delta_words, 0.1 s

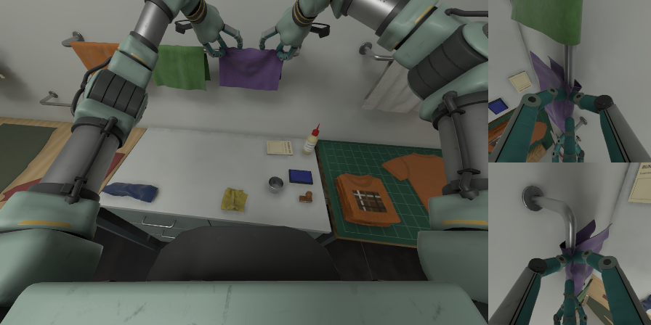R 117 198 640, -19 70 69, -56 50 -66, 32, tips 0 -5 146, 11 7 145, -47 27 147. L -68 197 660, 34 70 62, -41 -49 77, 33, tips 0 6 145, 11 -7 145, -47 -27 147. Base. Head 0 52. Camera 1094, 0 79 62, 100 0 0

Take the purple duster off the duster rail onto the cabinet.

R right 1 near 2 tipaway 0 close 15t500505498i497495498m500500500 L left 1 up 2 near 2 close 15t500494496i495507497m500500500 B500500500
